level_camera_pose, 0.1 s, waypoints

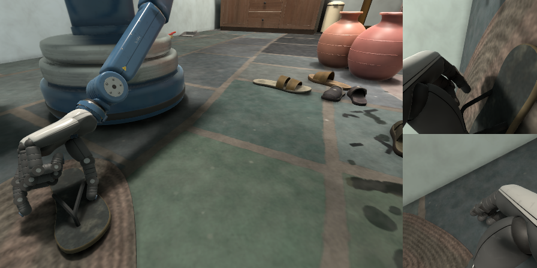R -583 200 398, 63 55 -56, -77 32 -56, 136, tips 21 -16 175, 30 149 177, 6 149 178, -18 150 173, -40 147 146. L -312 350 312, 18 75 -63, 85 20 49, 68, tips 21 -1 176, 22 -120 178, 9 -62 105, -14 -57 94, -31 -56 84. Camera 398, 0 52 86, 100 1 0
R354550349563555444423532444136t500500500i500500500m500500500r500500500l500500500 L422587328518575437585520549068t500500500i500500500m500500500r500500500l500500500

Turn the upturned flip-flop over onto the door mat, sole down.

R354550350563555445424532444136 L422588328518575437584522550050t508487501l501500499
